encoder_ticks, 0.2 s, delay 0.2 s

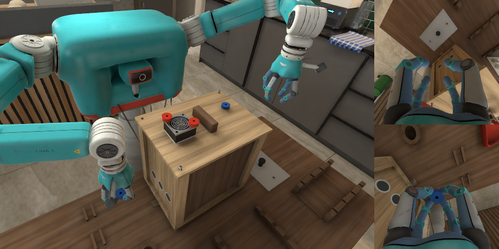R joints 78 53 -74 110 87 -85 -129, 429 -183 112, -1 -1 -100, -93 -37 1, 20, tips 0 -17 122, 18 0 122, 0 16 123, -16 0 122. L joints 115 77 -97 100 -64 88 44, 458 322 305, 0 -1 -100, 100 4 0, 42, tips 0 28 123, 28 0 123, 0 -28 123, -28 0 123. Torso joints 376. Base. Camera 769 -221 650, -61 43 -66, 52 85 7
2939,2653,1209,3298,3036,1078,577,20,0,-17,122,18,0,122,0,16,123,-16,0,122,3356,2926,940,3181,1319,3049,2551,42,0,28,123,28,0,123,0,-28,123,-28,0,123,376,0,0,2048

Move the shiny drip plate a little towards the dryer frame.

2840,2614,1151,3300,2908,1156,641,5,0,-6,117,2,-1,115,0,3,116,-3,-1,116,3249,2930,939,3169,1252,2975,2307,42,0,28,123,28,0,123,0,-28,123,-28,0,123,376,0,0,2048
